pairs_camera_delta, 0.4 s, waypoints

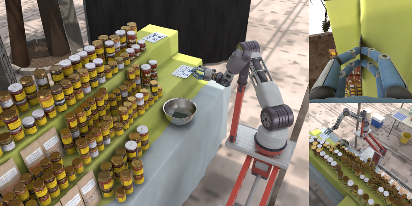R 290 -236 2200, -84 -30 45, 4 80 60, 0, tips 18 -6 146, 18 7 146, -18 7 146, -18 -6 147. Base. Camera 1313, -3 -80 -60

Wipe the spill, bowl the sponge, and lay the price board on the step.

position x=-1 y=+4 z=+4 rotation rx=+0.0 ry=+0.1 rz=+0.0 thumb thumb_x=+0 thumb_y=+18 thumb_z=-10 index index_x=+0 index_y=-26 index_z=-15 middle middle_x=+0 middle_y=-27 middle_z=-17 ring ring_x=+0 ring_y=+29 ring_z=-18
